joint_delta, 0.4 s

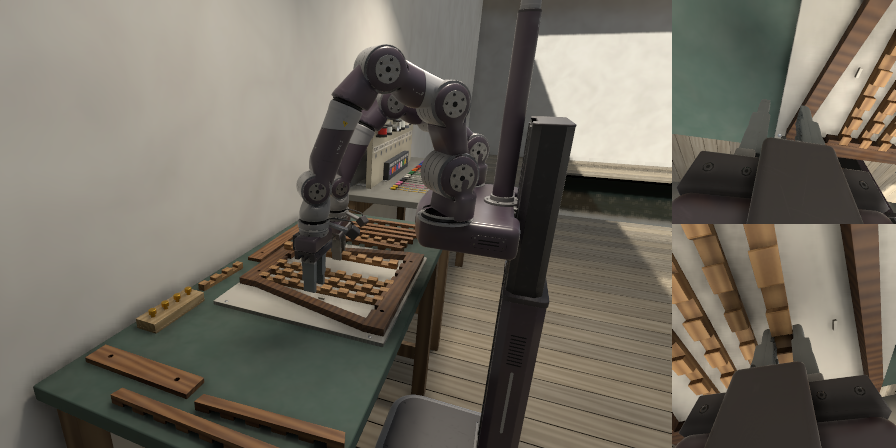R joints -43 51 12 91 -10 32 51, 380 77 67, 0 -13 -99, 0 -99 13, 22. L joints 39 12 42 103 0 23 -39, 311 391 131, 0 0 -100, 0 -100 0, 34. Torso joints 798. Base. Camera -57 1148 566, 36 -87 -33, -92 -39 1

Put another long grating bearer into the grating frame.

R496513502490503493502478 L500500500500501500498500 B500500500
